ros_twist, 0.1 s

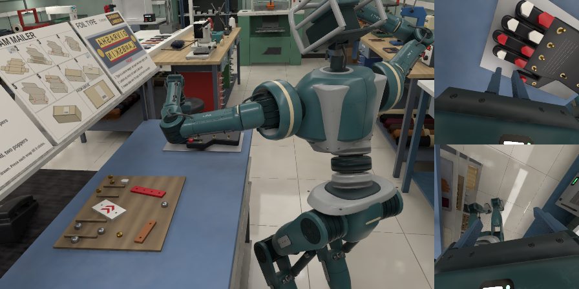R 312 -310 321, 0 0 -100, 0 -100 0, 110. L 507 368 76, 0 2 -100, -40 -92 -2, 23. Base. Camera -787 800 646, 82 -38 -43, -44 -90 -5

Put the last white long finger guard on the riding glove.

right_twist: {linear: {x: 0.000, y: 0.000, z: 0.000}, angular: {x: 0.00, y: 0.00, z: 0.00}}
right_gripper: {position: 0.110}
left_twist: {linear: {x: -0.135, y: 0.192, z: 0.000}, angular: {x: 0.04, y: -0.07, z: 0.84}}
left_gripper: {position: 0.023}
cmd_vel: {linear: {x: 0.000, y: 0.000}, angular: {z: 0.00}}
